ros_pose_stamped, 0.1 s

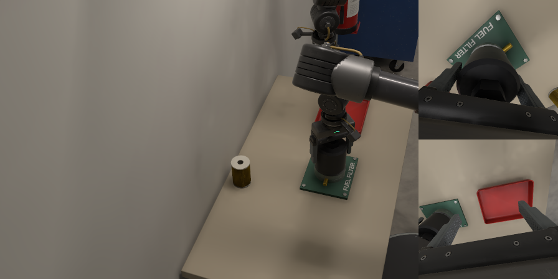R 405 -209 197, 0 0 -100, -23 -97 0, 110. L 381 19 89, 0 0 -100, 92 39 0, 97. Camera 493 1133 1187, 16 -72 -68, -99 -12 -10
right_pose: {position: {x: 0.4046, y: -0.2088, z: 0.1975}, orientation: {x: 0.993, y: -0.116, z: -0.001, w: 0.002}}
right_gripper: {position: 0.1100}
left_pose: {position: {x: 0.3807, y: 0.0188, z: 0.0891}, orientation: {x: -0.554, y: -0.833, z: -0.001, w: 0.001}}
left_gripper: {position: 0.0966}

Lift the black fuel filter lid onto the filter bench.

right_pose: {position: {x: 0.4049, y: -0.2084, z: 0.1975}, orientation: {x: 0.993, y: -0.116, z: -0.001, w: 0.002}}
left_pose: {position: {x: 0.3802, y: 0.0193, z: 0.0885}, orientation: {x: -0.757, y: -0.654, z: -0.002, w: 0.001}}
